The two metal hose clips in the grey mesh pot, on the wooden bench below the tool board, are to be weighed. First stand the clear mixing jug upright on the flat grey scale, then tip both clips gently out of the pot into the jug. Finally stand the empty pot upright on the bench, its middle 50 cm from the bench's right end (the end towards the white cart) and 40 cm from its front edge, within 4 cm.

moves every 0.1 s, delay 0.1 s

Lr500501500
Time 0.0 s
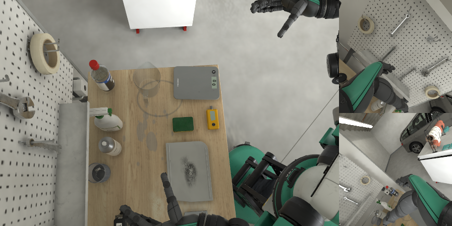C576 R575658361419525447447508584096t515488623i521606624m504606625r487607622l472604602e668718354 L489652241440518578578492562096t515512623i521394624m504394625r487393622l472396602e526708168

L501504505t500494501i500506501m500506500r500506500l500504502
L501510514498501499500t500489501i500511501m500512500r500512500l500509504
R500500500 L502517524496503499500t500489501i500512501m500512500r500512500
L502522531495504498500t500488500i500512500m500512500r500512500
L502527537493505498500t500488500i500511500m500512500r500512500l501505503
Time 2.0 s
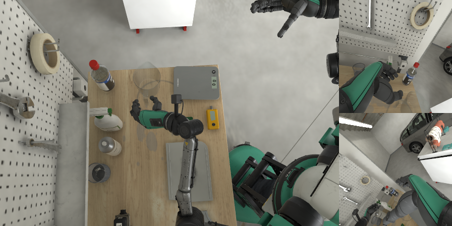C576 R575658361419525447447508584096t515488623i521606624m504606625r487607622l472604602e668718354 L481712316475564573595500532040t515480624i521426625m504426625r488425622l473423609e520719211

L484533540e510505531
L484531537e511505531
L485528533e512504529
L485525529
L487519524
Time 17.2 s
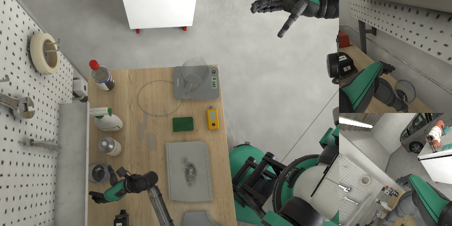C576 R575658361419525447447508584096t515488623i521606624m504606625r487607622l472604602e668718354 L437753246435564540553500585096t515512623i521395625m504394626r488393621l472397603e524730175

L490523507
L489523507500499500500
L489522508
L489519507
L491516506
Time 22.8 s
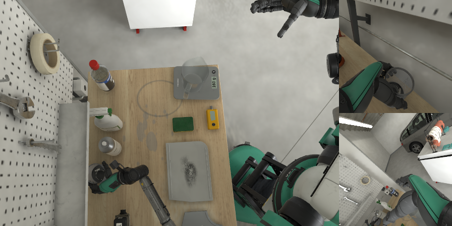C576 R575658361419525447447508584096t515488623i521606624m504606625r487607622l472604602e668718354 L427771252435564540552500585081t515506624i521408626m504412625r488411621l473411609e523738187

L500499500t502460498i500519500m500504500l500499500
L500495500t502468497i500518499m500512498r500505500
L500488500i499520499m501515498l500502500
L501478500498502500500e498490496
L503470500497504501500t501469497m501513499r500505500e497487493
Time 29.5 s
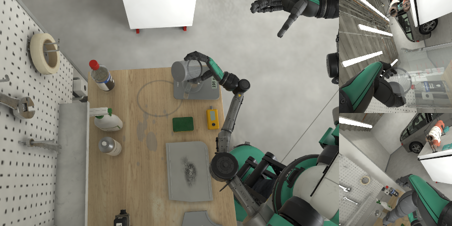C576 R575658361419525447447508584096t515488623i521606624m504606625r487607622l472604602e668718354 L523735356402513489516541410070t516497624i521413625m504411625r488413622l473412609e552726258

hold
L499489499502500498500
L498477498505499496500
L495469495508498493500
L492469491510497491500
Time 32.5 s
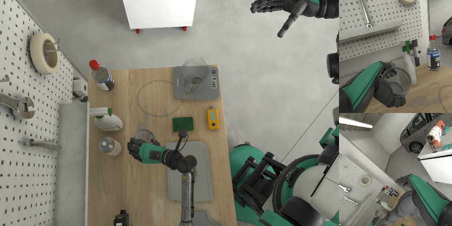C576 R575658361419525447447508584096t515488623i521606624m504606625r487607622l472604602e668718354 L476748282465582545593537506070t515497624i521413625m504411625r488413621l473412609e526742180

L493517464514497488500
L494517466513497488500
L494517469512497489500
L495517473511497491500
L496517477510497492500
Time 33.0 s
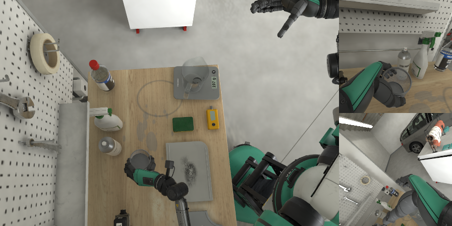C576 R575658361419525447447508584096t515488623i521606624m504606625r487607622l472604602e668718354 L473756265478574563597513519070t515497624i521413625m504411625r488413621l473412609e533733158

L497517482508498493500
L497518486506499495500
L499517491503499497500
L500513495501499498500
L500507498
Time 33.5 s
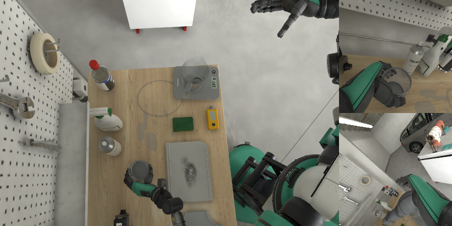C576 R575658361419525447447508584096t515488623i521606624m504606625r487607622l472604602e668718354 L472765256483567572597500523070t515497624i521413625m504411625r488413621l473412609e537723150

hold
L500500499500500500500
hold
hold
Lt500468497i500517499m501513498r500506500
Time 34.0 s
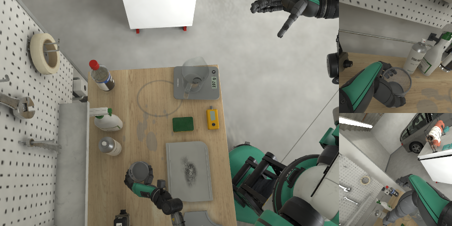C576 R575658361419525447447508584096t515488623i521606624m504606625r487607622l472604602e668718354 L472767256483567572597499523070t515497624i521413625m504411625r488413621l473412609e537723150

L500501500
L500504500
L500505500
L500505500
L500505500
L501506500
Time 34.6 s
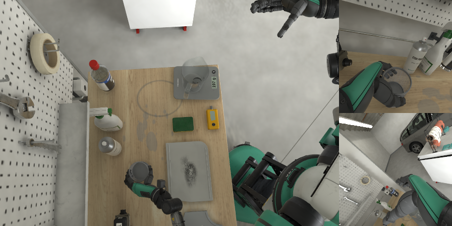C576 R575658361419525447447508584096t515488623i521606624m504606625r487607622l472604602e668718354 L472770256483567572597499523070t515497624i521413625m504411625r488413621l473412609e537724150

L501505500
L501505500
L500499500
hold
hold
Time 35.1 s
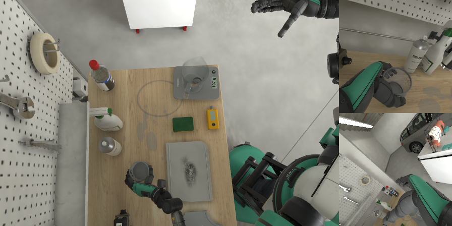C576 R575658361419525447447508584096t515488623i521606624m504606625r487607622l472604602e668718354 L472771256483567572597499523070t515497624i522413625m504411625r488413621l473412609e537725150

Lt501467497
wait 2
Lt500482500i499509500m500507499r500503500
Lt500498500i500501500m500501500r500501500
Lt500501500i500499500m500499500r500499500l500499500
Lt500501500i500498500m500498500r500498500l500498500
Lt500501500i500498500m500498500r500497500l501499500
Lt500501500i500497500m500497500r500497500l500498500
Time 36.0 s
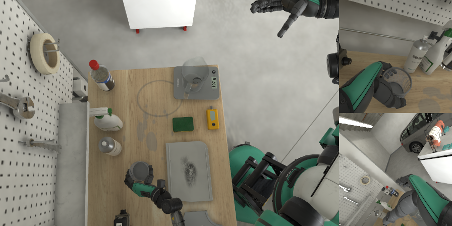C576 R575658361419525447447508584096t515488623i521606624m504606625r487607622l472604602e668718354 L472771256483567572597499523075t515500624i522412625m504409625r488412621l473411609e537724150

Lt500506500i500491500m500493500r500491500l500491497
Lt501510499i500487500m500488500r500486500l499488495
Lt501510499m500489500r500489500l499488494
Li499495499r500493500l499493496
Lt500502500i499497499r500496500l499496498
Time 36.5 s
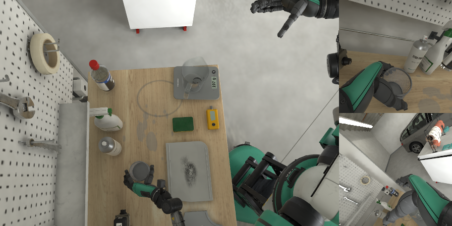C576 R575658361419525447447508584096t515488623i521606624m504606625r487607622l472604602e668718354 L472771256483567572597499523096t515509623i522398625m504397625r488398622l473400605e537724150

hold
Lr500499500
hold
L501497498
L502491494
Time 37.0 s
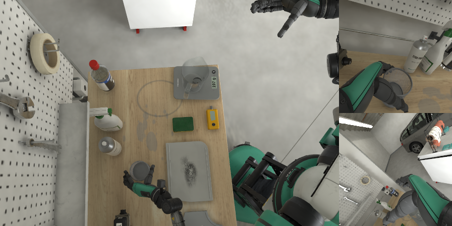C576 R575658361419525447447508584096t515488623i521606624m504606625r487607622l472604602e668718354 L472771256483567572597499523096t515512623i521395624m504395625r488394621l472396603e537724150

L503483489
L503477485
L505470483
L507463482
L511460483
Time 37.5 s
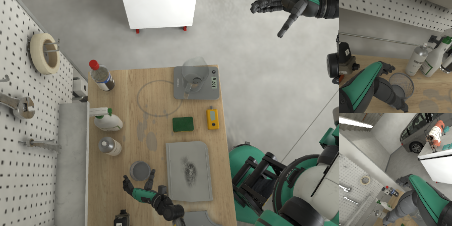C576 R575658361419525447447508584096t515488623i521606624m504606625r487607622l472604602e668718354 L473762250483567572597499523096t515512623i521395624m504395625r488394621l472396603e540710146

L517463483
L522469484
L523475485
L521481486
L517485488
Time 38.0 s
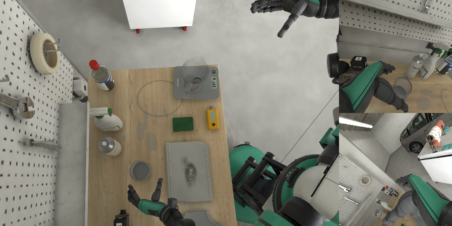C576 R575658361419525447447508584096t515488623i521606624m504606625r487607622l472604602e668718354 L482744242483567572597499524096t515512623i521395624m504395625r488394621l472396603e554687142

L514488490500501500500
L511491493
L508494495
hold
hold
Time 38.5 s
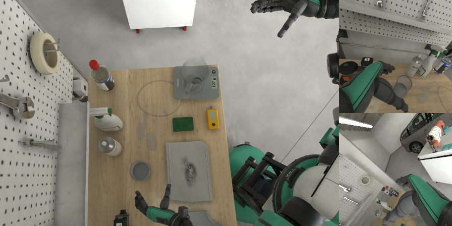C576 R575658361419525447447508584096t515488623i521606624m504606625r487607622l472604602e668718354 L489738237483567572597499523096t515512623i521395624m504395625r488394621l472396603e565679141

hold
hold
hold
hold
hold
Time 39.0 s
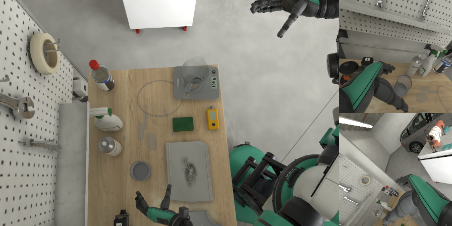C576 R575658361419525447447508584096t515488623i521606624m504606625r487607622l472604602e668718354 L489738237483567572597499523096t515512623i521395624m504395625r488394621l472396603e565679141

hold
hold
hold
hold
hold
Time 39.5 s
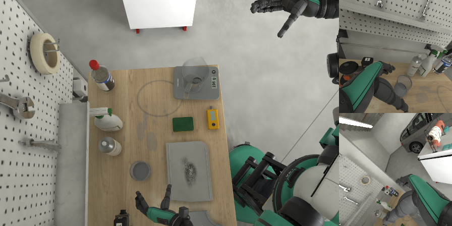C576 R575658361419525447447508584096t515488623i521606624m504606625r487607622l472604602e668718354 L489738237483567572597499523096t515512623i521395624m504395625r488394621l472396603e565679141

done
